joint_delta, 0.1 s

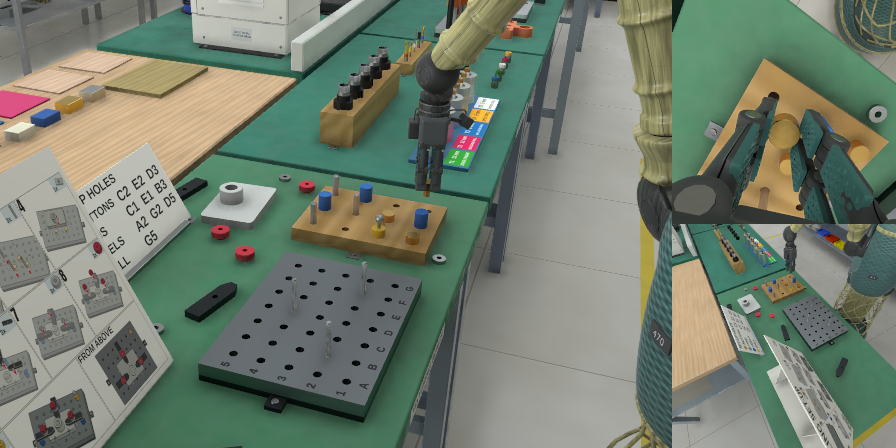R joints 163 5 -45 127 15 -38 -46, 435 -552 115, 0 1 -100, 18 98 1, 25. Torso joints 583. Base. Camera 842 889 815, -13 -87 -48, -99 13 3

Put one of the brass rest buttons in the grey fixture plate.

R502480517497508484516494 B500500500
